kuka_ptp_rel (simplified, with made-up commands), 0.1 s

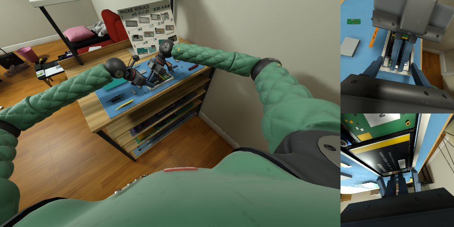R joints 69 42 -76 107 -68 67 -58, 684 -19 40, -29 64 -71, -91 -41 0, 8. L joints 62 42 -70 121 65 -58 10, 684 -19 39, 28 -62 -73, -91 -41 0, 75. Torso joints 579. Base. Camera 130 -18 506, 54 -13 -83, -24 -97 0

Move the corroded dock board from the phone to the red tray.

R: PTP_REL {A1 0.06, A2 0.01, A3 0.03, A4 0.04, A5 0.03, A6 0.04, A7 0.06}
R: GRIP(0.0)
L: GRIP(69.7)
